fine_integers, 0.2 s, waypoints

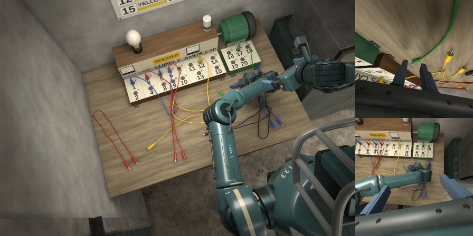R 400 -41 1260, 53 8 -84, 26 -96 7, 110. L 535 27 904, 36 53 -77, -82 57 1, 28. Base. Camera 80 329 2051, 34 -3 -94, -30 -95 -8
40028,-4116,126015,-29814,-4301,-8827,11000,53496,2737,90450,-11551,22149,4229,2791,0,0,0

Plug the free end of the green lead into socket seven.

40031,-4135,125985,-29822,-4299,-8835,11000,53036,3468,90558,-10059,22828,3661,2791,10,4,0
